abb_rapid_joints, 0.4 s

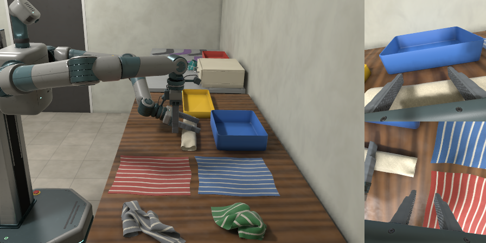R joints 107 31 -109 61 -73 88 28, 759 -309 129, 0 0 -100, -1 -100 0, 45. L joints 89 1 -115 75 -163 67 109, 864 -75 42, 94 -1 -34, -1 -100 0, 109. Torso joints 575. Base. Camera 753 -1606 676, 2 93 -37, 100 -2 2
T_ROB_R: MoveAbsJ [106.7,31.1,-109.0,60.9,-72.8,87.9,27.7], vmax, fine, tool0;
T_ROB_R: g_MoveTo 44.9;
T_ROB_L: MoveAbsJ [88.8,0.6,-115.0,74.9,-162.5,66.7,108.9], vmax, fine, tool0;
T_ROB_L: g_MoveTo 109.3;
Set_torso [575.2];
Set_base [0.0,0.0,0.0];

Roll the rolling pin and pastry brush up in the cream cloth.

T_ROB_R: MoveAbsJ [106.7,30.9,-109.0,60.6,-72.8,88.0,27.6], vmax, fine, tool0;
T_ROB_L: MoveAbsJ [88.4,1.5,-114.5,78.1,-163.0,68.8,110.6], vmax, fine, tool0;
Set_base [-0.1,0.2,0.0];
